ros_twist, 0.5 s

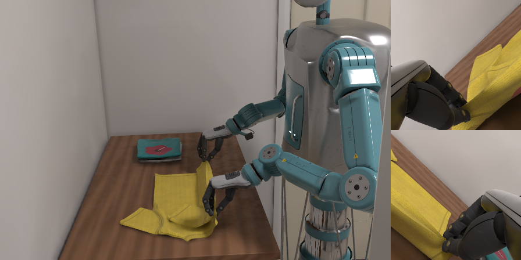R 391 -197 73, 34 0 -94, 94 1 34, 0, tips 15 36 125, 22 50 126, 6 50 126. L 389 190 73, 34 0 -94, -94 -1 -34, 0, tips 16 -36 125, 21 -50 126, 5 -52 126. Base. Camera 458 1301 683, -2 -95 -32, -100 3 -3

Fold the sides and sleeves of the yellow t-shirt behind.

right_twist: {linear: {x: -0.074, y: 0.001, z: -0.063}, angular: {x: 0.01, y: -0.08, z: 0.00}}
right_gripper: {position: 0.000}
right_thumb: {thumb_x: 0.000, thumb_y: 0.000, thumb_z: 0.000}
right_index: {index_x: 0.000, index_y: 0.000, index_z: 0.000}
right_middle: {middle_x: 0.000, middle_y: 0.000, middle_z: 0.000}
left_twist: {linear: {x: -0.075, y: 0.000, z: -0.062}, angular: {x: -0.01, y: -0.08, z: 0.00}}
left_gripper: {position: 0.000}
left_thumb: {thumb_x: 0.000, thumb_y: 0.000, thumb_z: 0.000}
left_index: {index_x: 0.000, index_y: 0.000, index_z: 0.000}
left_middle: {middle_x: 0.000, middle_y: 0.000, middle_z: 0.000}
cmd_vel: {linear: {x: 0.000, y: 0.000}, angular: {z: 0.000}}
